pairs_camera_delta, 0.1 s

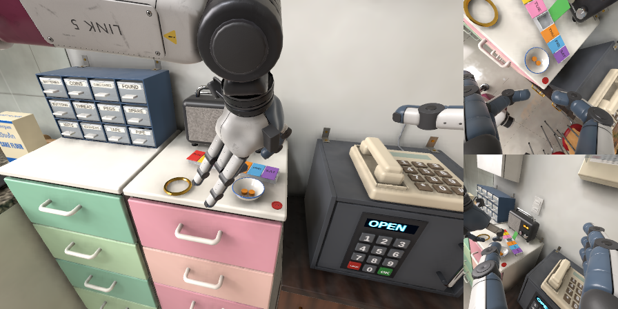R 251 -79 238, -39 -40 83, 84 -52 14, 126, tips 0 -75 145, 23 74 147, 0 74 147, -23 74 147. L 40 15 388, 13 55 82, 84 -50 20, 30, tips 0 25 129, 23 -101 131, 0 -23 130, -23 -101 131. Camera 338, 0 -86 -50

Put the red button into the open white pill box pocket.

R: position x=+0 y=+0 z=+0 rotation rx=+0.0 ry=-0.1 rz=-0.1 | L: position x=+19 y=+17 z=+12 rotation rx=-1.5 ry=-5.6 rz=-7.3 grip=-1 thumb thumb_x=+0 thumb_y=+0 thumb_z=+0 index index_x=+0 index_y=-2 index_z=-2 middle middle_x=+0 middle_y=+0 middle_z=+0 ring ring_x=+0 ring_y=-2 ring_z=-2
